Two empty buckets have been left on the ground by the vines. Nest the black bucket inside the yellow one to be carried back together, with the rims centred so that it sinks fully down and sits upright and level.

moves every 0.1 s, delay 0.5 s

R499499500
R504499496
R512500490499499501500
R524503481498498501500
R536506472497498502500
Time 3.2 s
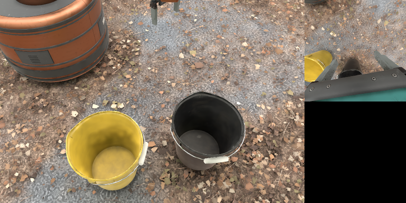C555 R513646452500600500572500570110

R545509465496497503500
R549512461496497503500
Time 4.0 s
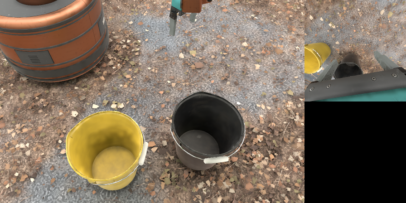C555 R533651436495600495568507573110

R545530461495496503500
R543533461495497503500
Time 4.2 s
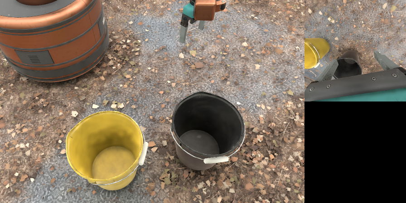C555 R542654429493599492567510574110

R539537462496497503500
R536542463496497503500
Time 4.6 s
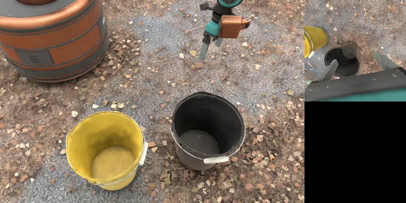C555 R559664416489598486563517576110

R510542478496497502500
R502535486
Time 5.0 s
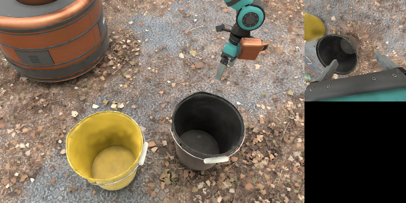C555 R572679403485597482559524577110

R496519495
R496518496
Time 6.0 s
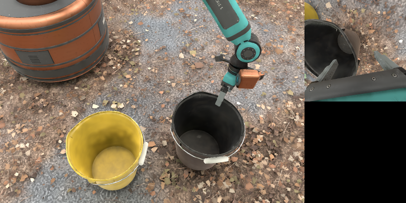C555 R573703394484596478556528578110

hold
hold
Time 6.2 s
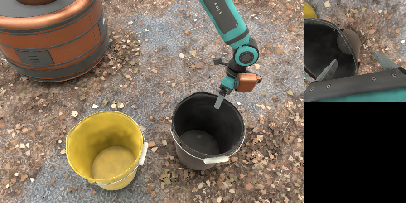C555 R572707393484596478556528578110

hold
hold
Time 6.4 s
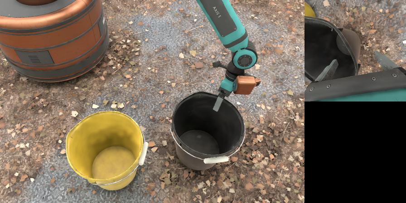C555 R572710392484596478556528578110

hold
R499497500
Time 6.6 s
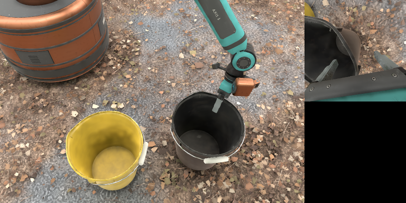C555 R572710392484596478556528578110

R499496500
hold
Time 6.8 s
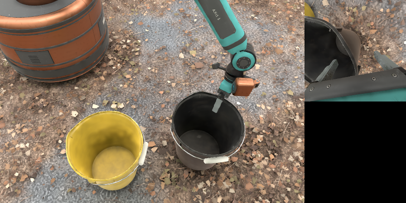C555 R572710392484596478556528578110

hold
hold
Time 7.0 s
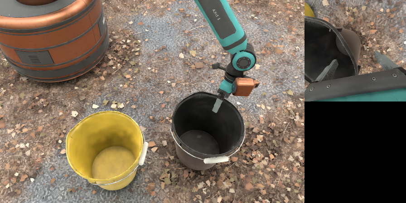C555 R572710392484596478556528578110

R499498500500500500460
R499498500500500500460
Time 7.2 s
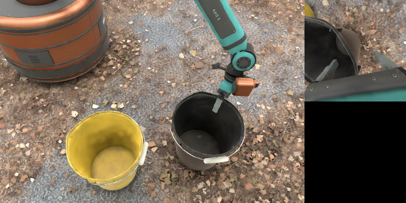C555 R572710392484596478556528578110

R500498500500500500460
R500498500500500500460
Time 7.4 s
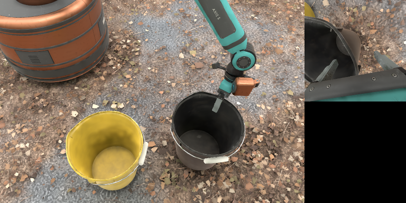C555 R572710392484596478556528578110

R500498500500500500460
R499498500500500500460
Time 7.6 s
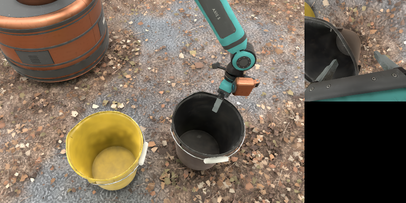C555 R572710392484596478556528578102

hold
hold
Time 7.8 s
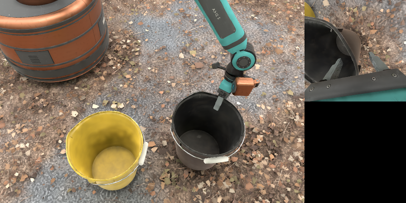C555 R572710392484596478556528578062

hold
R500499500
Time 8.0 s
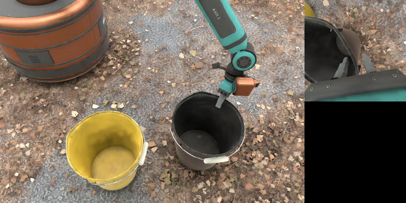C555 R572710392484596478556528578022

hold
hold
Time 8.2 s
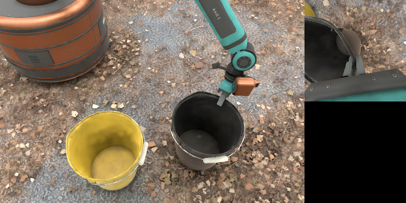C555 R572710392484596477556528578008

hold
R499489500
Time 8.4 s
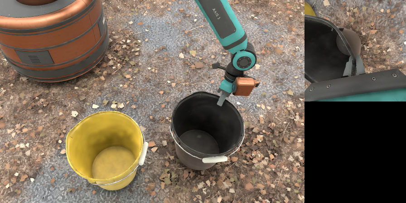C555 R572710392484596477555528579008

R499477500
R498459500
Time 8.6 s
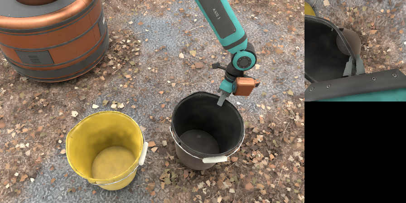C555 R572710392483596478555528579008

R498445499
R497434498498501501500
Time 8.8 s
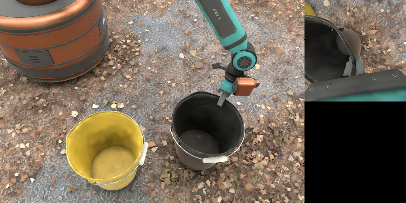C555 R572710392483596478555528579008

R496430497498502501500
R494429495498504501500
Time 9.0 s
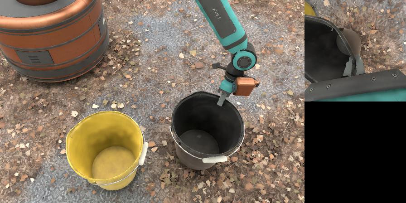C555 R572708392484596478556527579008

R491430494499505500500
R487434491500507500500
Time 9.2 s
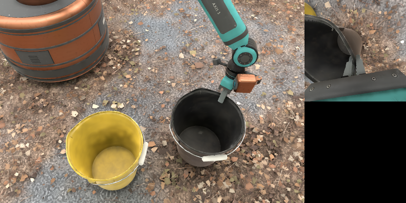C555 R571700392485597479556526579008

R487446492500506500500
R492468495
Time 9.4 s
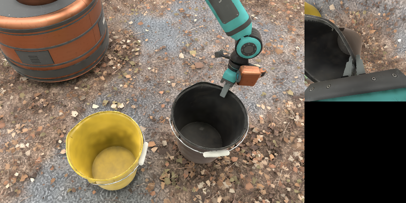C555 R571688392484596479557527578008

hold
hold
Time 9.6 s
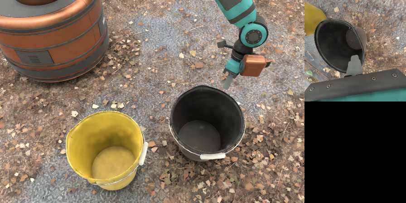C555 R570675391483596478559528576000

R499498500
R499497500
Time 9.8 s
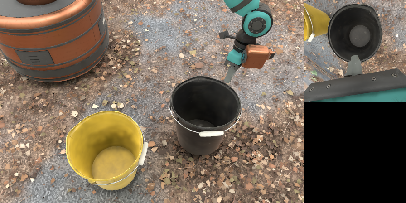C555 R567665389483596479562527573000

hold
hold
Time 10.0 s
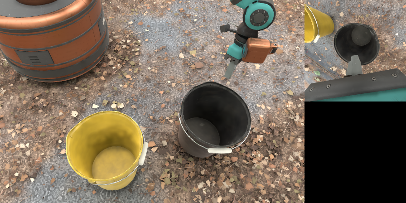C555 R567662389482596479563528573000

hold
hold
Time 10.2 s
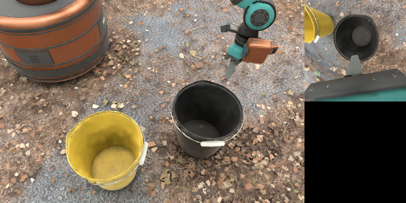C555 R567662389482596479563528573000

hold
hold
